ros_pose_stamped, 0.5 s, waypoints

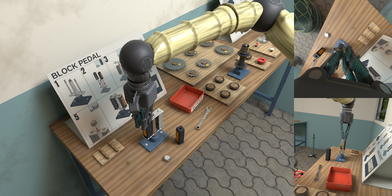R 741 -137 148, 0 -1 -100, 99 -11 1, 9. Camera 525 294 667, 31 -68 -66, -93 -37 -6
pose: {position: {x: 0.7411, y: -0.1372, z: 0.1482}, orientation: {x: 0.746, y: 0.666, z: -0.002, w: 0.005}}
gripper: {position: 0.0094}

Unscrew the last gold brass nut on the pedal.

pose: {position: {x: 0.7248, y: -0.1426, z: 0.1490}, orientation: {x: 0.318, y: 0.948, z: -0.003, w: -0.001}}
gripper: {position: 0.0058}
